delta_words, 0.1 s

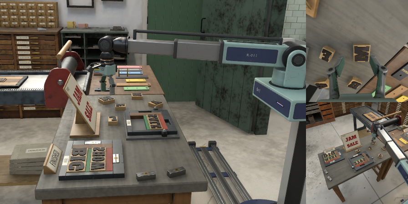R -208 471 1524, 0 100 0, -64 0 77, 69. Camera 1395, 1 32 95, 100 -3 0

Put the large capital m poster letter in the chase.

R left 8 down 6 away 13 cw 2
